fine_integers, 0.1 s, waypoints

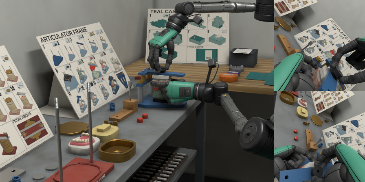R 609 -112 137, 1 -2 -100, 59 80 -1, 21, tips 15 28 124, 24 64 125, 6 65 125, -10 40 64, -21 39 58. L 606 -104 85, 79 -62 -1, -62 -79 0, 43, tips 14 -8 124, 14 -86 125, 6 -45 63, -10 -43 56, -22 -42 51. Base. Camera 94 1347 479, 37 -89 -27, -92 -38 -1
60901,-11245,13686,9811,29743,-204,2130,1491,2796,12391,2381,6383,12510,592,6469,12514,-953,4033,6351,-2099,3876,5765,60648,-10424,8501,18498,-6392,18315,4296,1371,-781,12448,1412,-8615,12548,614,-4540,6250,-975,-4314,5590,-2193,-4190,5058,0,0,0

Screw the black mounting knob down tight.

60840,-11281,13779,17880,25712,-67,644,1689,4287,12002,2275,5614,12312,609,5602,12161,-950,4031,5984,-2011,3978,5528,60594,-10413,8582,18375,-6384,18445,2774,1573,-2676,12333,1592,-6730,12430,616,-4502,6272,-990,-4295,5579,-2099,-4058,5164,23,42,3
